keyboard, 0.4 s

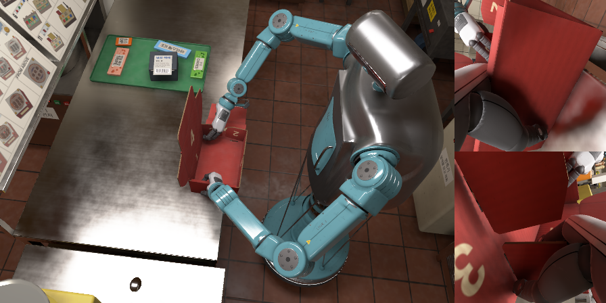R -20 1247 884, -53 85 -1, -14 -10 -98, 11, tips 14 34 124, 21 60 125, 4 61 125. L -30 1240 633, -52 85 9, -15 1 -99, 5, tips 16 -37 124, 22 -57 125, 4 -57 125. Base. Camera 2115, 4 84 54, 100 -4 0

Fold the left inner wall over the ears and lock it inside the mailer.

R> d9 r23 s1 k1 e1 z3 L> f5 x4 thumb 0 1 1 index -1 -2 1 middle 0 -1 0
